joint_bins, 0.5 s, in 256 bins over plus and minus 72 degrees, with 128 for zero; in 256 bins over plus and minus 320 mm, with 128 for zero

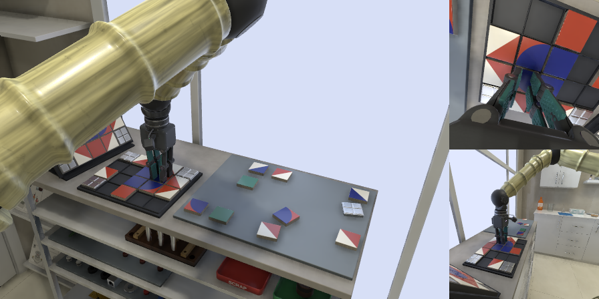R joints 118 36 34 96 -66 -52 57, 781 -286 37, 0 0 -100, 30 95 0, 20. Torso joints 675. Camera -93 -598 630, 86 13 -50, 15 -99 1

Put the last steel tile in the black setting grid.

134 141 125 128 127 121 112 132 128
